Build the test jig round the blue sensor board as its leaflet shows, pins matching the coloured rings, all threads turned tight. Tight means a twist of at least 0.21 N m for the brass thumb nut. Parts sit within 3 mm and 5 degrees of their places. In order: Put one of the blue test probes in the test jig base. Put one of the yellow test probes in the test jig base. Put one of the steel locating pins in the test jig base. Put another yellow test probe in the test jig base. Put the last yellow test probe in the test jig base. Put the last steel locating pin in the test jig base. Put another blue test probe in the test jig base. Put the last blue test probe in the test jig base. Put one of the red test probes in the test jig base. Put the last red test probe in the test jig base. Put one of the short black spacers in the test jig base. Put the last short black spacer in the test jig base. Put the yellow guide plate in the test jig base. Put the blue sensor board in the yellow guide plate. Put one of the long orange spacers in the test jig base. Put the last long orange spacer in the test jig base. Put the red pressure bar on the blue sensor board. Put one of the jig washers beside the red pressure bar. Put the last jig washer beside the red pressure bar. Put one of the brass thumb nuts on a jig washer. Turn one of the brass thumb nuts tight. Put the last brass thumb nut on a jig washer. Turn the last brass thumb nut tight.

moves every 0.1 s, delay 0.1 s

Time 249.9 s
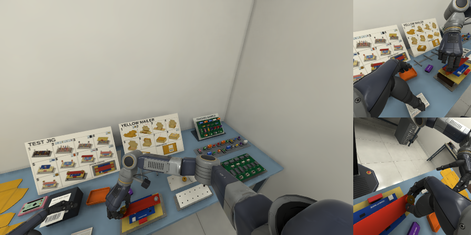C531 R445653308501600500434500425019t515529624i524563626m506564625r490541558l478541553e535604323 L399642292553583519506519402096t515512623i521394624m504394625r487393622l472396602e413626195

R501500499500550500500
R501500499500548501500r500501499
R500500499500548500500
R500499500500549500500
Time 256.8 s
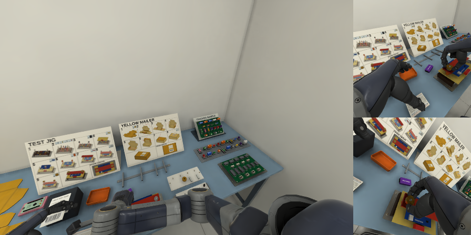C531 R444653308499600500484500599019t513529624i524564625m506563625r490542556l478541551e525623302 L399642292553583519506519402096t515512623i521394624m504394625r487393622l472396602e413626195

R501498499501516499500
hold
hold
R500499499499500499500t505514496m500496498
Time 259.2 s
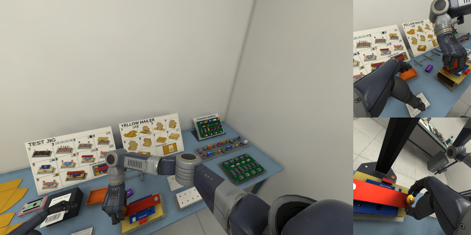C531 R445653308499600500517500401032t514523624i524570625m506570625r490540566l478539559e513596319 L399642292553583519506519402096t515512623i521394624m504394625r487393622l472396602e414626195

R501499500501476500500
R503500501501493500500
R503500501
Rt501505500i500495500m500495500
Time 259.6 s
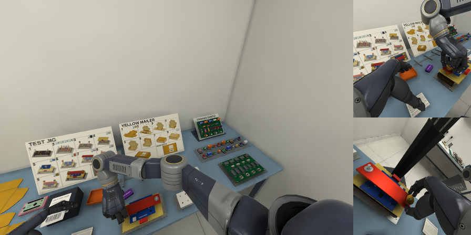C531 R445653308499600499547500412032t514523624i524570625m506570625r490540566l478539559e502591313 L399642292553583519506519402096t515512623i521394624m504394625r487393622l472396602e414626195

hold
Rt500505500i500495500m500495500
Rt500504500i500495500m500495500
Rt500499500i500499500m500495500
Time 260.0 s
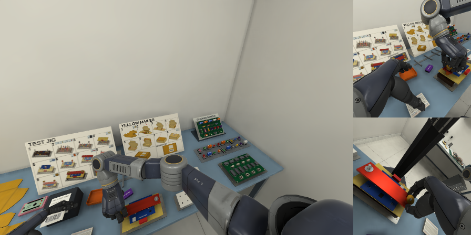C531 R445653308499600500547500412023t515527624i524565626m506566625r490540566l478539559e501591313 L399642292553583519506519402096t515512623i521394624m504394625r487393622l472396602e414626195

Rt500502499i499498499m500499499
Rt501509497i499495498m500497498r500500498l501501499
Rt501512497i499494498m500496498r500500497l501500497
R502499499500508500500l501500497e506500506
R502500499500529500500r500500497l501500497
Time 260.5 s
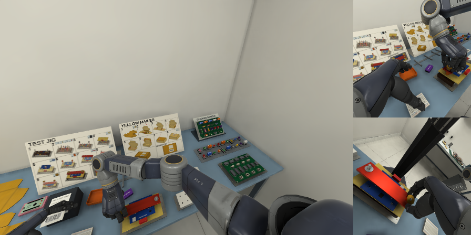C531 R445653308499600500546500411021t515529624i524564625m507565625r490540564l479539557e501591312 L399642292553583519506519402096t515512623i521394624m504394625r487393622l472396602e414626195

R502500499500547500500m499495498r500500497
R502499499500554501500t501511497i499494499l500500498e555524521
R501499499500554501500t501513497m499494498r500500497l500500498
R501499499500554500500t502514496i499493498m500493497l500500498
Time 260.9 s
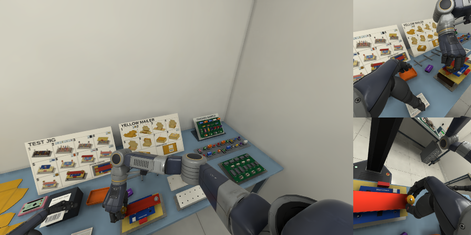C531 R445653308499600501478501402020t515529624i524564625m506564625r490540561l479539555e519598321 L399642292553583519506519402096t515512623i521394624m504394625r487393622l472396602e413626195

R501499499500554500500r500501497l500501498e549522500
R501500499500553500500l500501498
R501500499500551501500t502514496r500501498e532527486
R501499499500549501500
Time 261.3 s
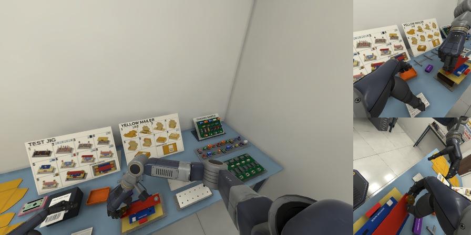C531 R445653308501600502414502449020t515529624i524563625m506564625r490541558l478540552e540607322 L399642292553583519506519402096t515512623i521394624m504394625r487393622l472396602e413626195

R501499499499548500500r500501499l500501499
R500499499500548500500
R500499499500549500500
R500499499500551500500r499501499l500501500
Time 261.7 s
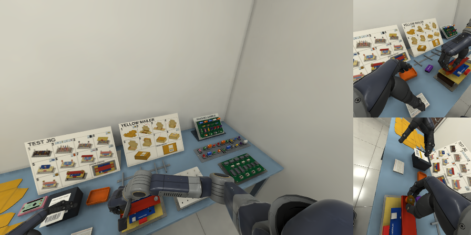C531 R445653308501600501402501520020t514529624i524563625m506564625r490542556l478541551e546618314 L399642292553583519506519402096t515512623i521394624m504394625r487393622l472396602e413626195

R500499500501553500500
R500499500501554500500
R500499500500555499500e454498486
R501499500500555499500t504515496r500501500
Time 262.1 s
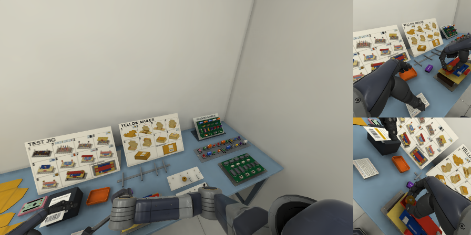C531 R444653308500600499446501584020t514529624i524563625m506564625r490542556l478542551e535625305 L399642292553583519506519402096t515512623i521394624m504394625r487393622l472396602e413626195

R501499500501554499500
R501498499501538499500
R501498499501516499500
hold
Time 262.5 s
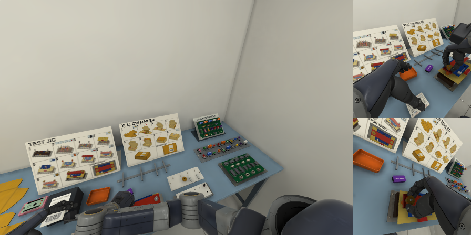C531 R445653308500600500508500600020t514529624i524563625m506564625r490543556l478542551e517622298 L399642292553583519506519402096t515512623i521394624m504394625r487393622l472396602e414626196

hold
Rt504513497i499495499m499494498
Rt501506498i499498499m500497499
R501499500t499500500i500500499m500501500
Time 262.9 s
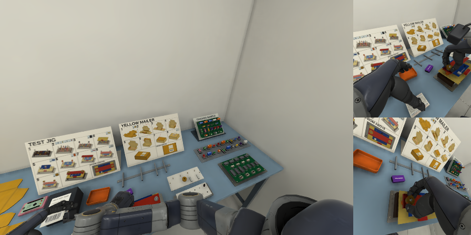C531 R445653308501600500508500600020t515529624i524563625m506564625r490543556l478542551e516622298 L399642292553583519506519402096t515512623i521394624m504394625r487393622l472396602e413626195

Rt500498500i500501500m500502500
Rt500497500i500503500m500503500
Rt500497500i500504501m500504500
Ri500503500
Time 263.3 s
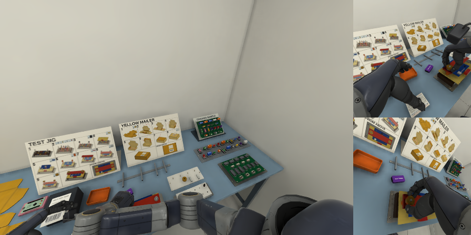C531 R445653308501600500508500600026t514526624i524566625m506567625r490543556l478542551e516622298 L399642292553583519506519402096t515512623i521394624m504394625r487393622l472396602e414626195

Rt500499500i500503500r500499502l500499501
Rt501499500m500501500r500500504l501498505
R501500499500484500500i500502500r500499504l500499503e513501509
R501500499500461500500r500497504l501498505
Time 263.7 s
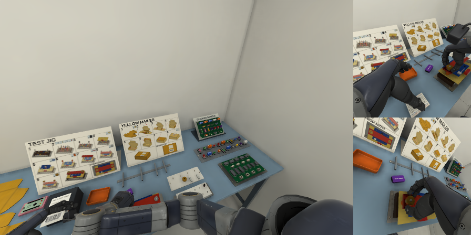C531 R445653308501600500505500600030t514524624i524569625m506570625r490542559l478541554e516622298 L399642292553583519506519402096t515512623i521394624m504394625r487393622l472396602e414626195

R502500499499449500500r500497504l500500503
R502499499499446500500r500498504e546505514
R502499499500446500500r500500502l500500502
R501499499500446501500r500500502e538494516
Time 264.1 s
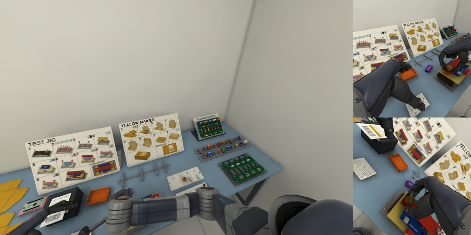C531 R444653308502600500435501576031t515524624i524570625m506570625r490539564l478540557e533624304 L399642292553583519506519402096t515512623i521394624m504394625r487393622l472396602e413626195

R500499499500447501500r500501502
R501499500500448501500l501500501
R502500500499450500500
R502499500499452500500l501499501
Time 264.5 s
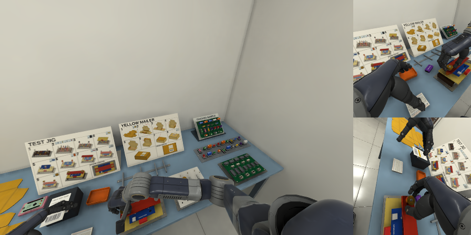C531 R445654308501600502400501505031t515524624i524570625m506570625r490540566l478540559e546620312 L399642292553583519506519402096t515512623i521394624m504394625r487393622l472396602e413626195

R501499500499452501500
R500499500499452501500
R500498500499451500500
R500498499500448500500
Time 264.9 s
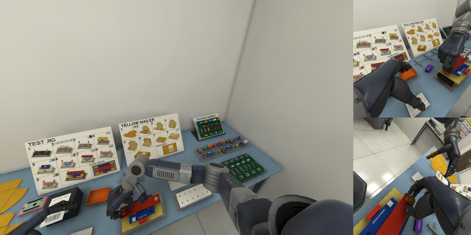C531 R445654308501600501422501437031t515524624i524570625m506570625r490540566l479539560e541610320 L399642292553583519506519402096t515512623i521394624m504394625r487393622l472396602e413626195

R500499499500446501500e451474503
R501499499500446501500
R501499500500446500500
R501499499500446500500
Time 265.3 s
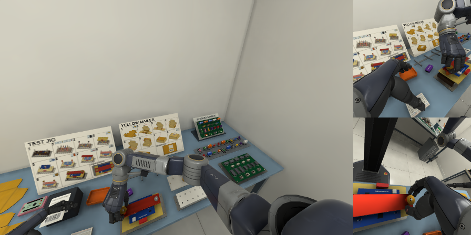C531 R445653308499600501493501400031t515524624i524570625m506570625r490540566l479539560e521599321 L399642292553583519506519402096t515512623i521394624m504394625r487393622l472396602e413626195

R501499499500452500500
R502499500500472500500
R502499500500491500500
hold
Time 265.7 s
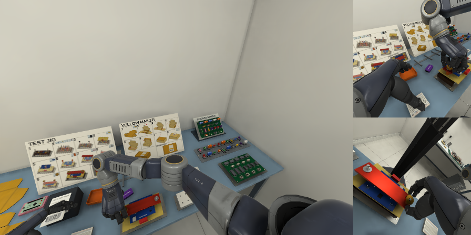C531 R445653308499600499547500411031t515524624i524570625m506570625r490540566l479539560e502591313 L399642292553583519506519402096t515512623i521394624m504394625r487393622l472396602e414626195

Rt500504500i500496500m500496500
hold
Rt500504500i500496500m500496500
Rt500504500i500496500m500496500
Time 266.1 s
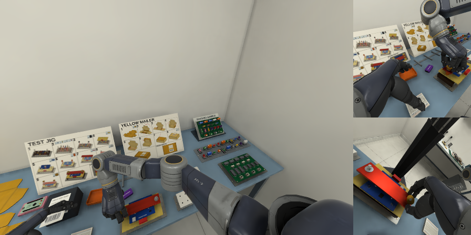C531 R445653308499600499547500412025t515527624i524567625m506567625r490540566l479539560e501591312 L399642292553583519506519402096t515512623i521394624m504394625r487393622l472396602e413626195

Ri500501500m500496500
Rt500499500m500495500
Rt500504499i499497499m500499499l500500499
Rt501510498i499494499m500497498r500500497l500500498
R502500500501505500500t501509498l501500497e504498504
R502500500501525500500t501507498i499496499r500500497
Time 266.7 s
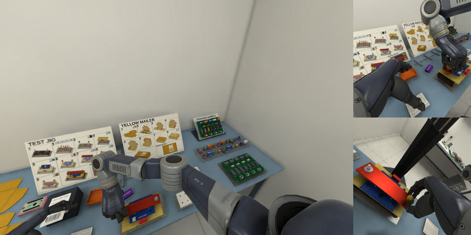C531 R445653308499600499547500412021t515529624i524566625m506564625r490540565l479539559e501591312 L399642292553583519506519402096t515512623i521394624m504394625r487393622l472396602e414626195

R502500499500544501500t501508498r500500497l501501497
R503500500500552501500t502509498i499495499m500496499r500500497e554525520
R502499500500554500500t503511497i499494499r500500497l500500498
R502500499499555500500t504512496i499493498m500495498r500500497l500500498e555525507
